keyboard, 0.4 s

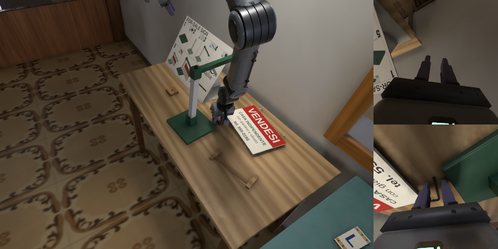R 170 774 749, -5 96 26, -98 0 -19, 30. L -72 541 1405, 44 86 24, 0 -27 96, 28. Base. Camera 790, 2 74 68, 100 -3 0

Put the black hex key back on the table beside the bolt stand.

R> x30
